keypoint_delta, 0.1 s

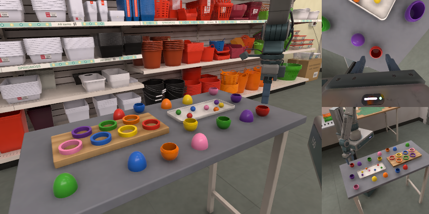R 366 232 666, 0 100 -1, 47 0 88, 60. Base. Camera 304, -1 36 93, 100 4 0

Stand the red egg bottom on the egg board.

R500508503501500500501499500 B500500500
